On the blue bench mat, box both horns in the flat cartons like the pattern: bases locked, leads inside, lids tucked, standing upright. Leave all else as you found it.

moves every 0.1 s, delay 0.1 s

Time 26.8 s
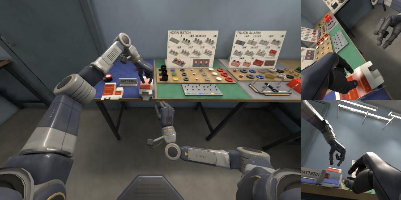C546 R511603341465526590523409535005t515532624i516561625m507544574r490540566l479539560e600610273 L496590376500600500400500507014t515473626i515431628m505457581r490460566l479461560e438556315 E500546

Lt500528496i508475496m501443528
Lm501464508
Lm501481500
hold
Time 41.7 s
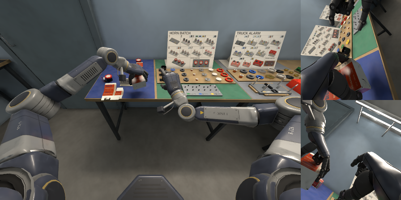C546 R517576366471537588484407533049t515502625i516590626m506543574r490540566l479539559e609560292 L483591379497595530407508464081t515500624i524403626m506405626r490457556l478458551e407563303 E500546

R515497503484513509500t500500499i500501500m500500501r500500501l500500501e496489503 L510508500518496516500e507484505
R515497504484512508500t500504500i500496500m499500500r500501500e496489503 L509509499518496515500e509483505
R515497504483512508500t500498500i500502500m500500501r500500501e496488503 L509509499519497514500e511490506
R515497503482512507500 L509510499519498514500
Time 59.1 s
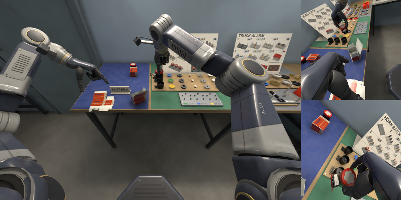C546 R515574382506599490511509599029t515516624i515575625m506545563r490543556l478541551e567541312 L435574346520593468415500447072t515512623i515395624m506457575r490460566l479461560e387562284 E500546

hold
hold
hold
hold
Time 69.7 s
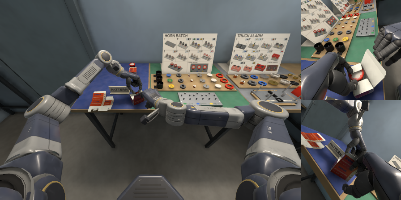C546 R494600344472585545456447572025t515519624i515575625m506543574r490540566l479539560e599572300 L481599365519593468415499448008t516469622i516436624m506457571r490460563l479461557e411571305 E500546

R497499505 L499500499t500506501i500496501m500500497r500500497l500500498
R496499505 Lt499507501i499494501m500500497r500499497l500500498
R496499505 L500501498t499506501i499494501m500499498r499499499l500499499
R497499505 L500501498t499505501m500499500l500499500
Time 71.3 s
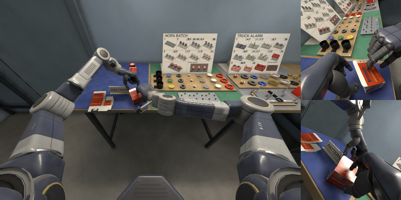C546 R487600355472585545455447572025t515519624i515575625m506543574r490540566l479539560e592571304 L476599372519593468415499448023t515479624i515427625m506456572r490459564l479461558e415569307 E500546

R495506507e494502503 L502496496r500501501
R496506505e494500503 L504498494
R498503503e498503501 L503502493
Re500502500 L503506494
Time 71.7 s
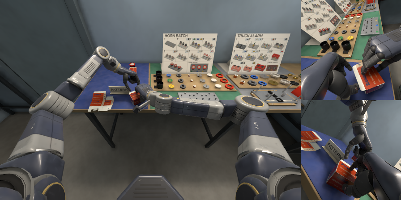C546 R485603358472585545456447572025t515519624i515575625m506543574r490540566l479539560e590572306 L476598372519593468415499448025t515481624i515426625m506456574r490460566l479460560e415568307 E500546

L502509496
L501511498
R501498499 L500509499
L500506499
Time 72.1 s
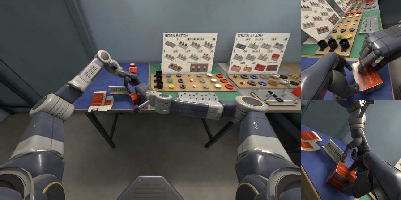C546 R485603359472585545456447572026t515518624i515575625m506543574r490540566l479539560e590573306 L477602370519593468415499448025t515480624i515426625m506456574r490460566l479460560e414571306 E500546

R500497500 L501503498t500500501
R500497499 L502499496
R500496499 L503496495
R501496499t500501500 L502494496t501501500e498496499
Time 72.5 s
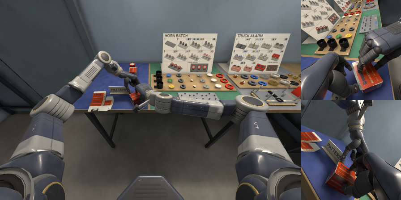C546 R485602359472585545456447572026t515518625i515575625m506543574r490540566l479539560e590572306 L477602370519593468415499448025t514480625i515426625m506456574r490460566l479460560e414572306 E500546

R500496499t500502500 L500493500i500500501
R500497499 L498494504
L498495503
hold
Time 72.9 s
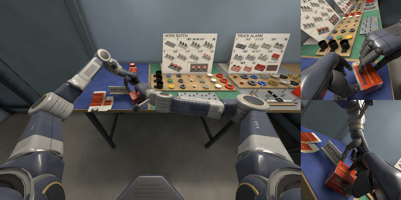C546 R485601359472585545456447572026t515518625i515575625m506543574r490540566l479539560e590571306 L477600371519593468415499448026t515481624i515425626m506456574r490460566l479460560e414570306 E500546

L500499499t500499500
hold
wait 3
R501499499
R501498499 L500499499
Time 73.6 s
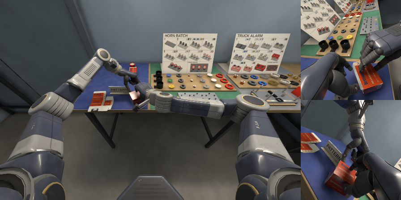C546 R485601359472585545456447572025t515519625i515575625m506543574r490540566l479539560e590571306 L477600371519593468415499448025t515481624i515425626m506456574r490460566l479460560e414569307 E500546

hold
L500499499
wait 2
R500498499500501500500 L501500497
R499497499500502500500 L503500495500501499500
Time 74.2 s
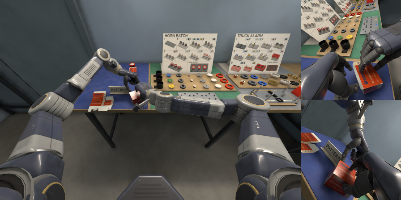C546 R485601359472585545456447572025t515519625i515575625m506543574r490540566l479539560e590571306 L476600371519593468415499448025t515480624i515425626m506456574r490460566l479460560e414569307 E500546

R499497499500502500500 L504500494500502499500
R499497499 L504500494500502500500
R499498499500501500500 L502499495
R500500499 L500499499
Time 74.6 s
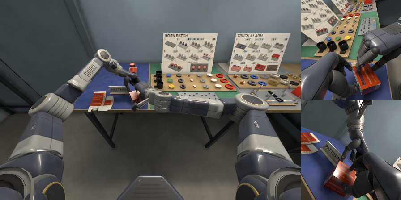C546 R485600359473585545457447574025t515519625i515575625m506543574r490540566l479539560e589571307 L478600369519593467413500450025t515480624i515425626m506456574r490460566l479460560e414570306 E500546

R500507499 L493499511
R501514500 L488497521
R501512500 L489493516
R501506499 L494489505
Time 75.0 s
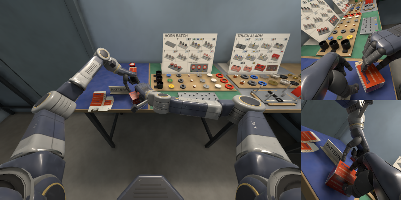C546 R485603359474585545458447574025t515519625i515575625m506543574r490540566l479539560e588573306 L475599374519593467413500450025t515480624i515425626m506456574r490460566l479460560e418568308 E500546

L495487498
Ri500499500 L494487495
R501495498i500498500 L493488494
R502488497i500497500e503490501 L494488494
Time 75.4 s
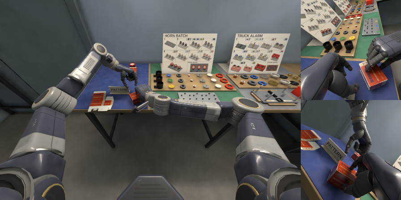C546 R485604359473585546458447574026t515519625i515577625m506543574r490540566l479539560e588575306 L472595375519593467413500450025t515480624i515425626m506456574r490460566l479460560e418565309 E500546

R504481495i500498500e504484501 L495487495
R506476492e506482500 L494487494
R508474492i500501500e509483498 L494487494
R508476493e508484497 L495488495
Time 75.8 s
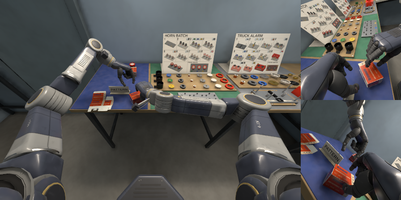C546 R486598357473585546458447574025t515519625i515574625m506543574r490540566l479539560e590569306 L470590373519593467413500450025t515480624i515425626m506456574r490460566l479460560e415563307 E500546

R505486496e505489498 L497493496
R501495499
hold
hold
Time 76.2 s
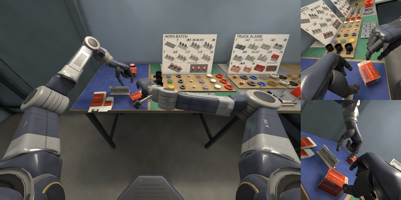C546 R488592355474585546458447574025t515519625i515575625m506543574r490540566l479539560e592565305 L467587371519593467413500450025t515480624i515425626m506456574r490460566l479460560e414563307 E500546

hold
hold
R501499499 L501498499
R501499499
L501499498
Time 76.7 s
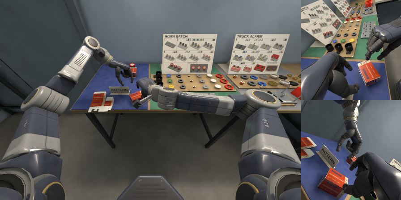C546 R488591355474585546458447574025t515519625i515575625m506543574r490540566l479539560e592565305 L468587372519593467413500450025t515480624i515425626m506456574r490460566l479460560e414563307 E500546

L501500498
hold
hold
B499503500
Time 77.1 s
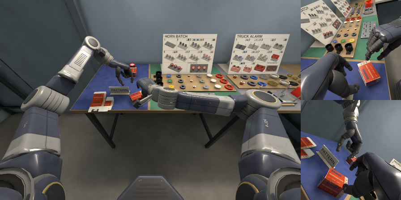C546 R488591355474585546458447574025t515519625i515575625m506543574r490540566l479539560e592565305 L468587371519593467413500450025t515480624i515425626m506456574r490460566l479460560e414563307 E500546

B496511500
B491523500
B486535500
B482544500
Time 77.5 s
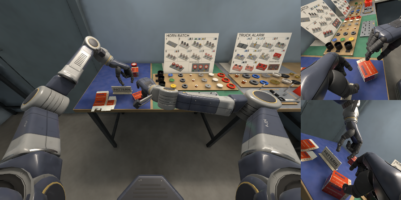C546 R488592355473585545458447574025t515519625i515575625m506543574r490540566l479539560e593565305 L467587371518593467413499450025t515480624i515425626m506456574r490460566l479460560e414563307 E500546

B480551500
B478555500
B478557500
B478556500
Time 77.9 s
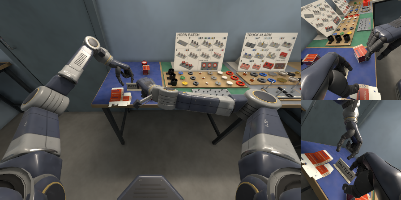C546 R488591355473585546458447574025t515519625i515575625m506543574r490540566l479539560e592565305 L468587371519593467413500450025t515480624i515425626m506456574r490460566l479460560e414563307 E500546

B480551500
B482544500
B486536500
B490526500
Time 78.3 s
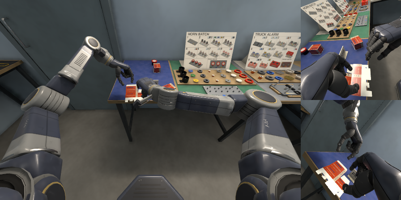C546 R489591355474585546458447574025t515519625i515575625m506543574r490540566l479539560e593565306 L468587372519593467413500450025t515480624i515425626m506456574r490460566l479460560e415563307 E500546

B495513500
hold
hold
hold
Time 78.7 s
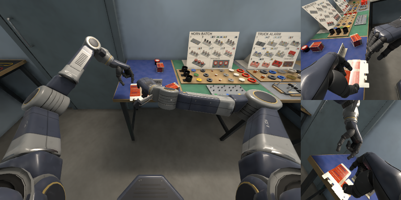C546 R489592356474585546458447574025t515519625i515575625m506543574r490540566l479539560e593565305 L468587372519593467413500450025t515480624i515425626m506456574r490460566l479460560e414563307 E500546

hold
hold
hold
hold
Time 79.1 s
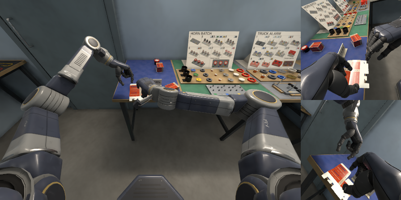C546 R488591355474585546458447574025t515519625i515575625m506543574r490540566l479539560e592565305 L468587371519593467413500450025t515480624i515425626m506456574r490460566l479460560e414563307 E500546

hold
R500500498502502499500t500509500i500491500 L500500498503499496500t500492500i500510500
R499500497503504499500t500512500i500488500 L499501498506498492500t500498500i500504499
R498501495505506499500t500505500i500493500 L497503496509497487500t500493499i500509498m500500499r500500499l500500499
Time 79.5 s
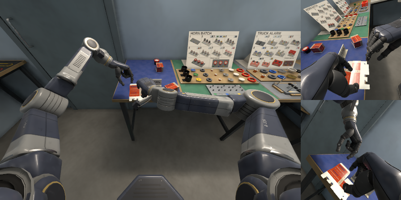C546 R488592355475584548459446574019t515523625i515571626m506543574r490540566l479539560e591565306 L468587371523593470414505449019t515477625i515430626m506456574r490460566l479460560e412564306 E500546

R499502495508507499500t500506499i500494499r500500499l500500499 L497504495512496483500t500496500i500506500m500500501r500499500l500501500
R500504496510507500500t500502500i500497500r500501500l500499500 L497504495514495481500i500503500
R501505496510507501500t500504499i500495499l500500499 L498503495515495481500t500497500i500503500m500500501r500500501
R501505495510506502500t501508498i501491498m500500498r500501498l500500498e491514502 L499502494515495482500t500496500i500502500e492542473
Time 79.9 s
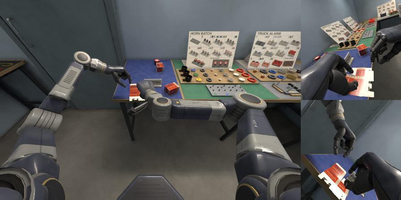C546 R489593354481578560466438571008t515530624i515563625m506543574r490540565l479539559e587570307 L468589371547588490423536448011t515472624i515436625m506456575r490459566l478461560e404579297 E500546

R500505495510505504500t500501500i500498500m500501500r500500501l500501500e493514500 L499502493514495483500t500496499i500505499m500500499r500500499e497541473
R500506496509504505500t500504499i500496499m500500499r500500499l501500500 L499503494514495483500t500498500i500501500r500500499e504540475
R500506496509503506500t500498501i500502501m500500501r500500501l500500502 L499505495515495484500t500497499i500503499
R501507496509503507500t500498501i500503501m500500501r500500501 L500507496514495485500t500492498i501507498m500500498r500500498l501499498
